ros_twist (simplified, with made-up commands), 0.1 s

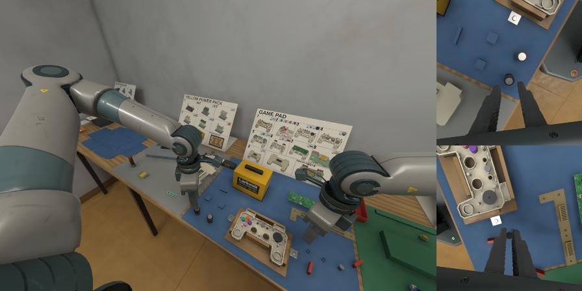R 427 -139 82, 0 0 -100, 83 -56 0, 11. L 408 236 80, 0 0 -100, -90 -44 0, 31. Base. Camera 136 33 545, 77 31 -56, 38 -93 0

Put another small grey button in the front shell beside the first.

right_twist: {linear: {x: 0.026, y: 0.239, z: -0.003}, angular: {x: 0.00, y: 0.00, z: 0.00}}
right_gripper: {position: 0.009}
left_twist: {linear: {x: 0.000, y: 0.000, z: 0.000}, angular: {x: 0.00, y: 0.00, z: 0.00}}
left_gripper: {position: 0.031}
cmd_vel: {linear: {x: 0.000, y: 0.000}, angular: {z: 0.00}}
